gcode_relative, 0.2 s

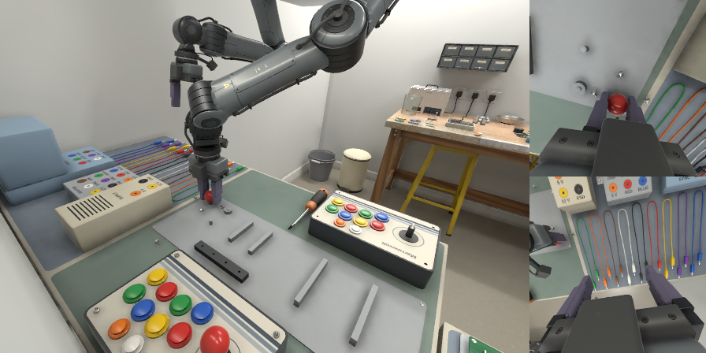R 275 -290 223, 17 0 -99, 0 -100 0, 94. L 379 -77 21, 0 0 -100, 15 -99 0, 34. Base. Camera 750 375 400, -71 -51 -48, -60 80 4

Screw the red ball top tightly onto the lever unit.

T2 G91 G1 X0.0 Y0.0 Z0.0 A0.0 B0.0 C0.0 S27.3
